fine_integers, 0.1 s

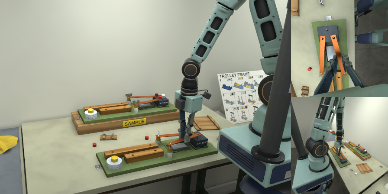R 282 173 89, 1 -1 -100, -98 -18 0, 17. Base. Camera -573 757 627, 85 -40 -35, -41 -91 4
28240,17343,8884,24091,-20123,149,1670,0,0,0

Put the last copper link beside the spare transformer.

28222,17328,7577,24096,-20123,163,982,8,-4,0
